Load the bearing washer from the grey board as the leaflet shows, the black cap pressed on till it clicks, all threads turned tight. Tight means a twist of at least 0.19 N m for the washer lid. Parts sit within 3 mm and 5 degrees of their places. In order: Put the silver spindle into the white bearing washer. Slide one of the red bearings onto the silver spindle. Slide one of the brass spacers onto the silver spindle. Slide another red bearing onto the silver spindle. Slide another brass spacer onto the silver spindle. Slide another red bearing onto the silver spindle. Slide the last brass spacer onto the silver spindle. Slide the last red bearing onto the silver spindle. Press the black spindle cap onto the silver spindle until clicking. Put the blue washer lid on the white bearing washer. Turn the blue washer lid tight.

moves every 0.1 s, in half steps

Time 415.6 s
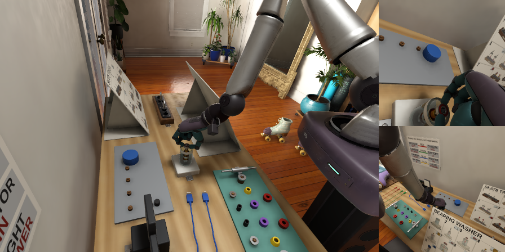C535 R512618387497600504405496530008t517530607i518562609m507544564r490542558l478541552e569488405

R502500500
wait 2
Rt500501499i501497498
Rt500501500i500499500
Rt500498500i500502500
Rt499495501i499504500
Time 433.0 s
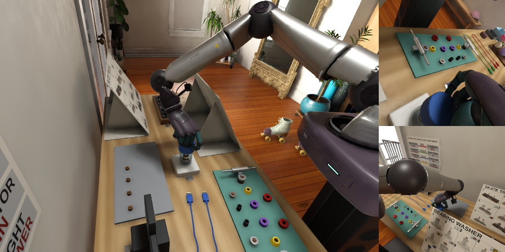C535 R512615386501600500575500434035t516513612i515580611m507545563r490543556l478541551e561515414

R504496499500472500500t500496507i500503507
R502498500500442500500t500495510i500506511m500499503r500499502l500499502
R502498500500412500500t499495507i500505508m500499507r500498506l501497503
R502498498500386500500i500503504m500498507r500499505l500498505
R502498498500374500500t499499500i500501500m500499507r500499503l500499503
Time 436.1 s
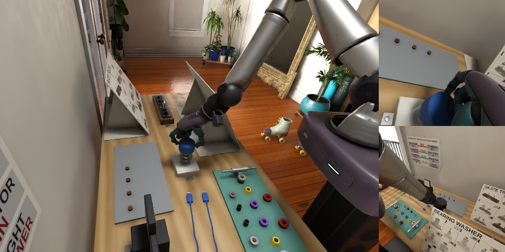C535 R512615387501600500401501515037t515511613i515582614m507544574r490541566l479539560e580490412

R502500498500544502500t500501498i501496493
R500498498500568502500t500499502i501497497e457504480
R500498498500600500500t500504501i500498503e432510468
R502498500502626500500t501510499i500495503m500500497r500500497l500500498
R504500499502642498500t502514497i501492501l501500497e404532456
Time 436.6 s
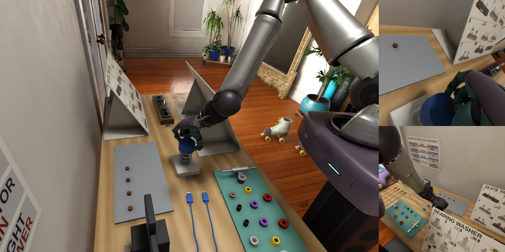C535 R512615387500600499429500570035t514512612i515579612m507544572r490541564l479539559e570491408

R504500499504650497500i501492499m500500497r500500497
R504500499502652498500m500500497r500500497l501501497e418554466
R504500499502652498500m500500497r500500497
R504498497502652498500m500500497l500500498
R504498497500650498500t503512498m500500497r500500497l500500498e459560494
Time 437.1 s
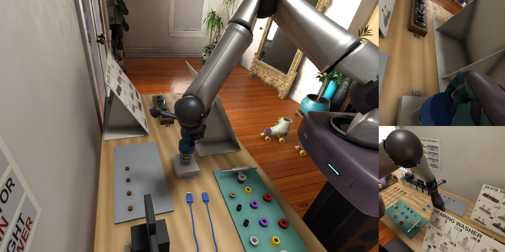C535 R512616387500600500531500595034t514513612i516579612m507544568r490541560l479540555e554501401

R502498498500650498500
R502500498500652500500m500500497r500501497l500501498
R502500498500652500500
R502500498500652500500e514550536
R502498500500652500500m500501498r499501499l500501499
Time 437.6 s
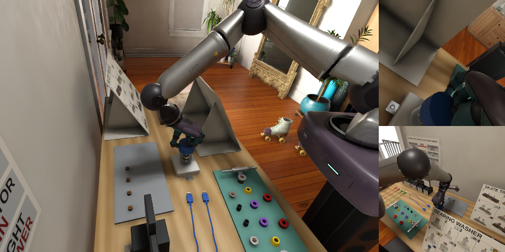C535 R512616386500600501596500527033t516513612i516579612m507544564r490541557l479540552e551512404

R500498500498652500500
R500498500498652500500
R500500500500648502500e577520567
R500498500500626502500e583522566
R502498500500598502500e578526559
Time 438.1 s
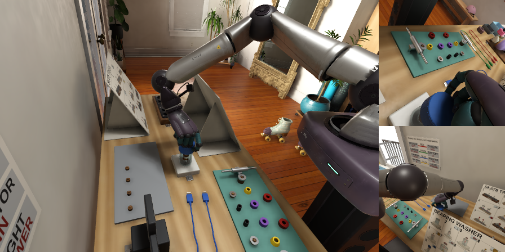C535 R512616386501600501565500424034t515513612i515579612m507545563r490542557l478541552e563518416

R502498500498560500500
hold
hold
hold
hold
R502496500t501506499i500496499
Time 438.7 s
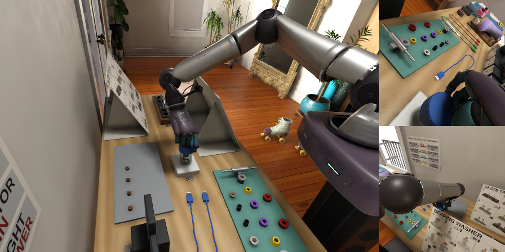C535 R512616386501600500549499413034t515513612i515579612m507545563r490542557l478541552e569520421

R502494498502496502500t501500500i500499500
R502494498502488502500t500498503i500502504
R502496498500472502500t500496507i500504507
R502498500500442500500t499495509i500505509m500499503r500500502l500500502
R502500500500410500500i500505506m500499507r500500504l501498503
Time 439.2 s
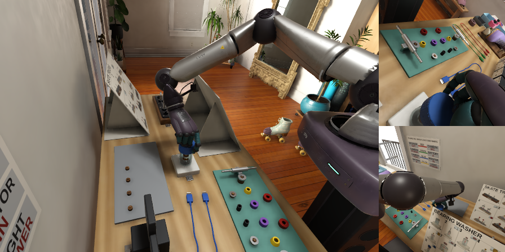C535 R512615386500600500567500426042t515508619i515586621m507544564r490542558l478541553e567520419

R502498498500382500500m500498507r500499503l501498505
R502498498500366500500t500499500m500499507r501497504
R504498499500358500500m500500505r500498504l500500503
R502498500502356500500l500500503
R502498500502354500500r500500502l500500502e468468460
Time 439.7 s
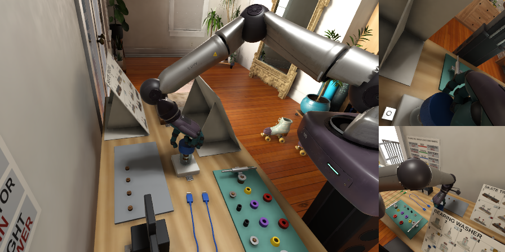C535 R512616386500600499599500514044t515506621i515587622m507543573r490540564l478539558e554518409

R502496500502354500500r500500502
R502498502502354498500l501500501
R502498502502354500500
R500498500502354500500m500500501r500501501e519448495
R500498498500356500500
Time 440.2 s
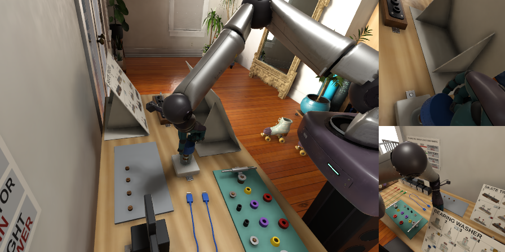C535 R512615387500600500535500594044t515506620i515587622m507543574r490540566l479539559e553508405

R502498500500356500500
R502498500500356500500e562446523
R504498497500354500500
R502498498498354500500e591454537
R502498498498354500500
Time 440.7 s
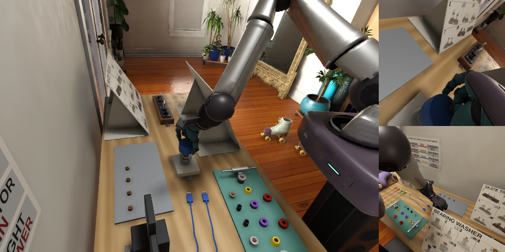C535 R512615387501600500435500576044t515506620i515587622m507543574r490540566l479539560e566497409

R504498497498360500500e599468538
R506498497498380500500
R506498499498406500500
R504498501498444502500
R504498501498472502500
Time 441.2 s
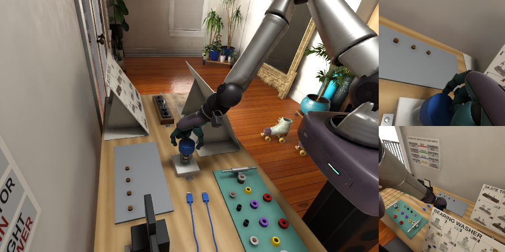C535 R512615386501600501401501513044t515506620i515587622m507543574r490540566l479539560e581491414

R502500500
hold
hold
hold
R502500500500504500500t500504495i500496492
R502502500500506500500t500506491
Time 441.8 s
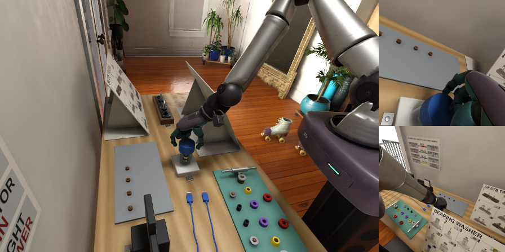C535 R512615387500600500401500511042t515507620i515586621m507543574r490540566l479539560e582492415

R502502500500512500500i500496493
R502500500500520500500t500504493i500496493
R502498500500542500500t500500501i501495493e476506491
R502498500500568500500t500499502
R500498498502602500500t501504500i500499502m500500499e432522478
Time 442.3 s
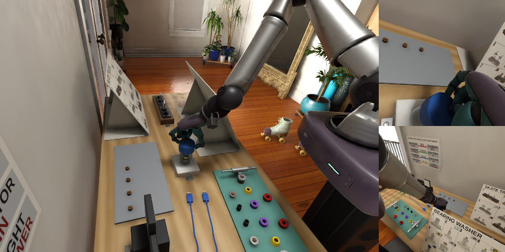C535 R512616387500600500406500533036t514510613i516579608m507543574r490540566l479539560e579493414

R502500498502626500500t502510497i500496503m500500497r500500498l500500498
R504500497502642500500t502514496i500493502r500500497e402542464
R504500499502648500500i501492500m500500497l501500497
R504498499502652498500i501492499m500500497r500500497e414556466
R504498497502652498500m500500497r500500497l501500497
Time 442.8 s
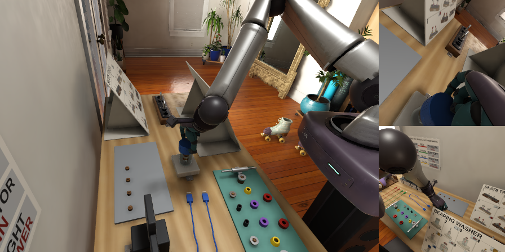C535 R512616387499600500476500597034t514512611i516579612m507543570r490540563l479539557e561501408

R502498498502652498500m500500497
R502498498500650498500m500500497r500500497l500500498e456564490
R502498498500650498500m500500497l500500498
R502498498500652500500
R502498498500652500500m500500497r500501498l500501498
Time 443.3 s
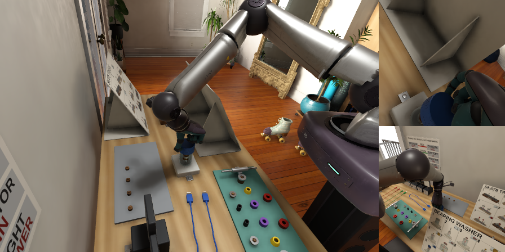C535 R512616386500600501576499565033t514513611i516579612m507544566r490540559l479540553e552513406

R502498498500652500500e517550532
R500498498498650500500
R500500498498650502500m500501499r499501498l500501499
R500498500500650502500
R500498500500646502500
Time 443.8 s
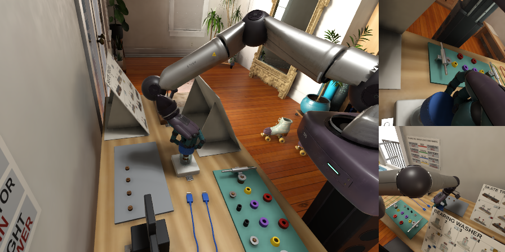C535 R512616386500600501592500461034t515513611i516579612m507544563r490541557l478541552e558521414

R500498500500624500500t502511498m500501499r500502499l500501499
R500498500498596502500
R500498500500558502500
R502498500500528502500
hold
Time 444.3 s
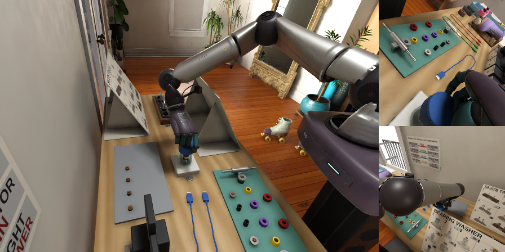C535 R512616386501600500549500413034t516513611i516579612m507545562r490543556l478542551e570521421

hold
hold
R502496498t500505499i500495499
R502494498500496502500t500501500i500499500
R502494498500486502500t500498503i500502504
R502494498500472502500t500496507i500504508
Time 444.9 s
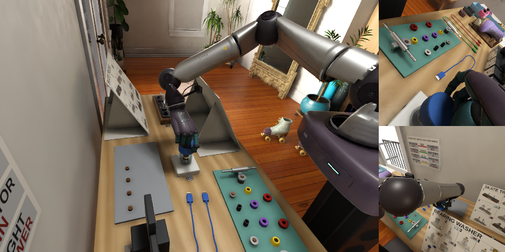C535 R512616386500600500552500415037t516511613i515581614m507545562r490543556l478542551e570521421

R502496500500440500500t500495509i501503509m500499503r500499502l500499501
R502500500500412500500i500505506m500499506r500497503l501497503
R502500498500388500500t500498503m500500507r500499505l500499504
R504500497502378500500m500500506r500499504l501498504
R504498499502372500500t500499500m500500505r500501505l501499506
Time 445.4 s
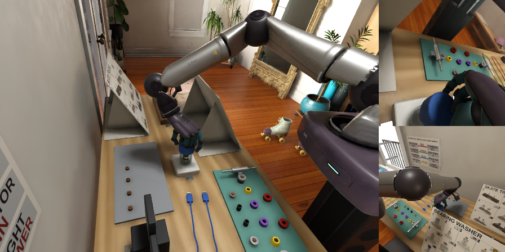C535 R512616386500600500595500468044t515507621i515587622m507544570r490541561l478540555e559521414

R504498499502370500500m500499504r500499505l501499504
R502498500502370498500m500499503r500499504l500500503e466476463
R502498500502370498500
R502498500500370498500r500500501l500500501
R500496500500370500500
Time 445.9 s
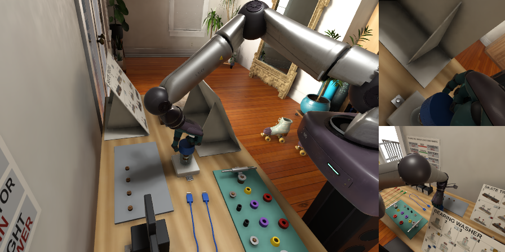C535 R512616386500600500581500559044t516506621i515587622m507543574r490540566l479539559e552515407

R502498500500372500500
R502498500500372500500e520454499
R502498500500372500500
R502498500500372500500
R502498500500372500500e551450517
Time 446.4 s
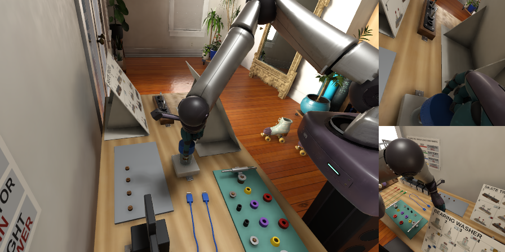C535 R512616387501600500499500600044t516506621i515587622m507543574r490540566l479539560e557505406

R502498498500376500500
R504498497500390500500
R504498497498412502500e554470522
R504500499498446502500
hold
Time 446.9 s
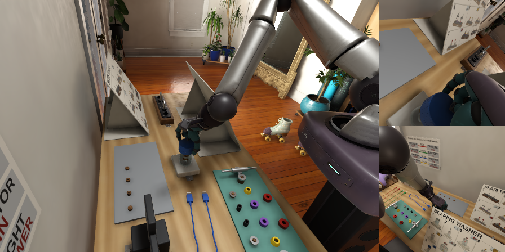C535 R512616386501600500437500578044t516506621i515587622m507543574r490540566l479539560e567497410

hold
hold
R500498500500500500500
hold
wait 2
R502500500500502500500t500504494i500496492
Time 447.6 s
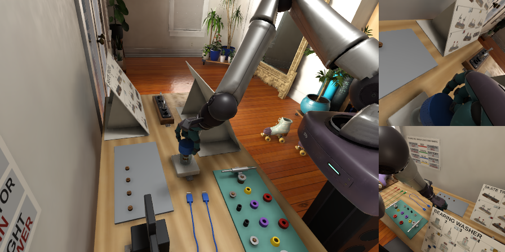C535 R512616387501600500436500577044t516506621i515587622m507543574r490540566l479539560e568497411

R502502500500506500500t500505491
R502502500500512500500t499505492i500496493
R504500499500520500500t500504492i501496492
R502498498500542502500t500503497i501495493e474518492
R502498500500564502500t500500501i501496495
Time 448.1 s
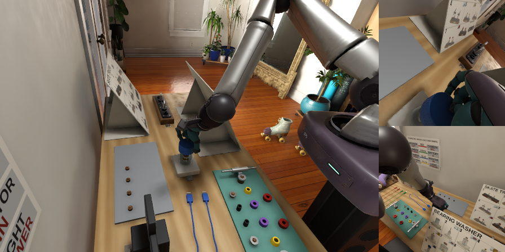C535 R512616387501600500445500584034t515512610i516580609m507543574r490540566l479539559e566498410

R502500500500580500500t500503500i499498501
R502498500502584500500t501508499i500494502m500500498r500500498l500500498e455534483
R504500497502584500500t502514497i501490501m500500497r500500497l501500497
R504500497502586500500t502514497i501489499m500500497
R504500499500596500500m500500497r500500497l501501497
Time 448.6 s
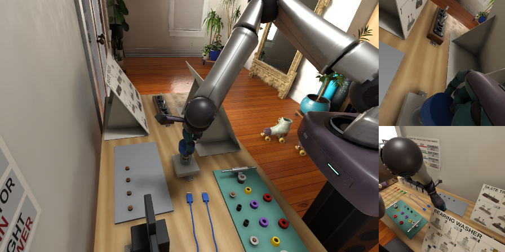C535 R512616387500600501502499600033t515513611i516579611m507543571r490540563l479539557e557505407

R502500500500604498500m500500497r500500497e469544493
R502500498500604498500m500500497l500500498
R502500498500598500500m500500497r500500497l500500498
R504500497500592500500
R504500497498590500500t504512498m500500497r500501497l500501498
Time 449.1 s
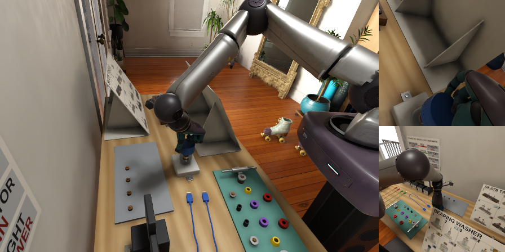C535 R512616387500600501568499574032t512514610i516579611m507543567r490540559l479540554e552513406

R504500497498590500500e500536514
R502500498498588500500
R500498502502480500500t508512498i501489497m500501498r499501498l500501499
hold
hold
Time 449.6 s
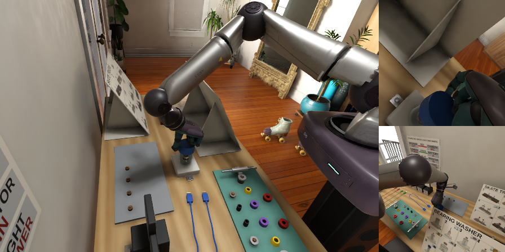C535 R513617385501600500583499556033t515514610i515579611m507544564r490542556l478541552e551515406

Ri501489497m500501499r500502499l500501499
hold
R498496510500496502500t500507499i501493498r500501500
R496496511498496502500t500501500i500499500m500499500r500499500l500499501
R496494513499496504500t500498503i500501503
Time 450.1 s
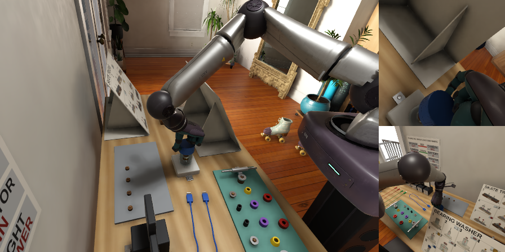C535 R513616386501600501580499560034t516514610i515580611m507545563r490543556l478542551e552515406

R496494513t500497506i500503507r500499500
R498486510t500495510i500504510m500500502r500499502l501500501
R501472506500496500500t499495509i501504508m500500506l500500502
R508450497500492500500t499497505i500504505m500500507r500499506l501498505
R520424485500482500500m500500506r500499504l500499504
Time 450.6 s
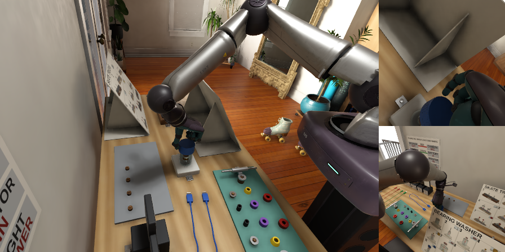C535 R512612388500600500578500562043t516507621i515586622m507544568r490541559l478541554e553511407

R538410468500472500500i500502500m500500505
R555416451500464500500t500498500m500500504r500500502l500500502
R564436444500460500500r500500502
R557456451500462500500t499498500r500500502e527454492
R543472463500470500500r500500502l501500502
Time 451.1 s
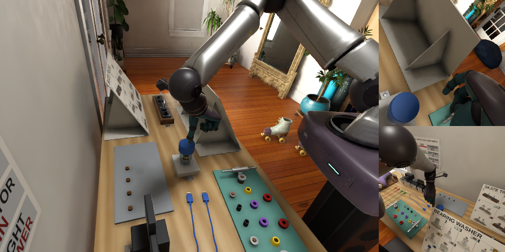C535 R522597379499600500561501580045t515506621i515588622m507544574r490540563l478540558e561497405

R525484480500482498500r500500502
Rr500500502
Rl500499501
R502500500r500500501
Rm500500501
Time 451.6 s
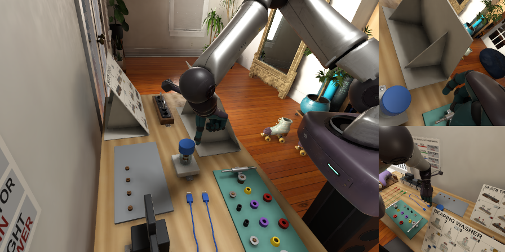C535 R525595376500600500554500584046t514505621i515588622m507544574r490540566l478539560e562495404

Rt499500500
hold
hold
Rt501500500
hold
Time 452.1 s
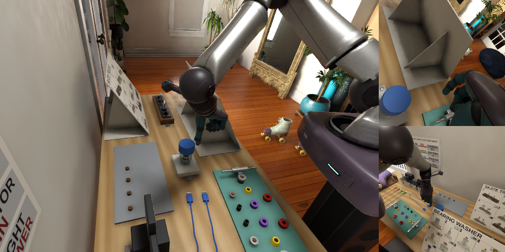C535 R525595376500600500554500584046t514505621i515588622m507544574r490540566l478539560e562495404

hold
hold
Rt499500500
done
